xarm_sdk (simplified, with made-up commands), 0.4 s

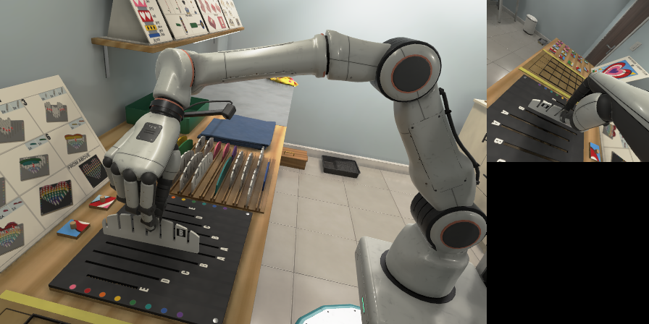R 647 234 924, 0 9 -100, 2 100 9, 0, tips 22 57 177, 24 77 178, 9 64 89, -15 61 79, -31 59 72. Base. Camera 407 641 1302, 17 -87 -46, -96 -25 12
arm.set_servo_cartesian([646.7, 233.9, 924.5, 175.1, -0.2, 179.0])
arm.set_gripper_position(0)
arm.move_thumb(22.0, 57.5, 176.6)
arm.move_index(24.0, 76.9, 178.0)
arm.move_middle(9.0, 63.8, 89.3)
arm.move_ring(-14.6, 60.6, 79.3)
arm.move_little(-31.0, 59.5, 72.4)
base.move(0.0, 0.0, 0.0)

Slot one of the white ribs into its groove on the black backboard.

arm.set_servo_cartesian([646.9, 233.6, 921.6, 175.1, -0.2, 179.0])
arm.move_thumb(24.6, 71.6, 172.2)
arm.move_index(26.0, 62.6, 172.5)
arm.move_middle(8.9, 63.8, 89.2)
arm.move_ring(-14.2, 60.5, 79.2)
arm.move_little(-30.2, 59.0, 73.0)
base.move(0.0, 0.1, 0.0)
